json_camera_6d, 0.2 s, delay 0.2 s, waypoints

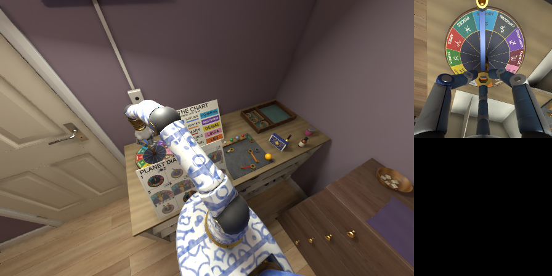R -353 42 847, 0 66 75, 96 -20 18, 22, tips 0 -19 146, 17 9 146, -17 10 146. Base. Camera 809, 0 -65 -76
{"arm": {"position": [-0.353, 0.042, 0.847], "rotation": [-0.269, -0.725, 0.634, 0.963, -0.200, 0.180], "gripper": 0.022, "thumb": [0.000, -0.019, 0.146], "index": [0.017, 0.009, 0.146], "middle": [-0.017, 0.010, 0.146]}, "base": [0.000, 0.000, 0.000]}

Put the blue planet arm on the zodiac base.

{"arm": {"position": [-0.354, 0.052, 0.869], "rotation": [-0.269, -0.726, 0.633, 0.963, -0.200, 0.181], "gripper": 0.007, "thumb": [0.000, 0.007, 0.131], "index": [-0.015, -0.009, 0.123], "middle": [0.013, -0.008, 0.125]}, "base": [0.000, 0.000, 0.000]}
